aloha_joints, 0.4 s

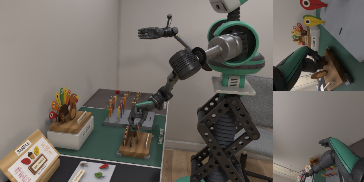R joints 8 43 14 123 -87 48 -118, 470 -200 458, 16 99 -1, 99 -16 -5, 96, tips 15 -12 123, 21 106 124, 4 106 125, -13 107 122, -28 104 102. L joints 78 50 -124 113 10 -95 76, 413 323 63, 3 76 -64, -100 -1 -6, 1, tips 14 -40 125, 23 -56 125, 8 -56 125, -10 -38 58, -22 -41 51. Torso joints 343. Base. Camera 202 1407 589, 19 -93 -30, -98 -21 5
[1.364, 0.866, -2.172, 1.977, 0.178, -1.666, 1.320, 0.01, 0.014, -0.040, 0.125, 0.023, -0.056, 0.125, 0.008, -0.056, 0.125, -0.010, -0.038, 0.058, -0.022, -0.041, 0.051, 0.145, 0.753, 0.253, 2.141, -1.524, 0.840, -2.054, 1.00, 0.015, -0.012, 0.123, 0.021, 0.106, 0.124, 0.004, 0.106, 0.125, -0.013, 0.107, 0.122, -0.028, 0.104, 0.102, 0.343, 0.000, 0.000, 0.000]

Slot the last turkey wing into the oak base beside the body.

[1.364, 0.866, -2.172, 1.976, 0.177, -1.665, 1.321, 0.16, 0.014, -0.032, 0.124, 0.023, -0.061, 0.125, 0.007, -0.062, 0.125, -0.010, -0.039, 0.063, -0.021, -0.039, 0.056, 0.145, 0.753, 0.253, 2.141, -1.524, 0.840, -2.055, 1.00, 0.015, -0.012, 0.123, 0.021, 0.106, 0.124, 0.004, 0.106, 0.125, -0.013, 0.107, 0.122, -0.028, 0.104, 0.102, 0.343, 0.000, 0.000, 0.000]
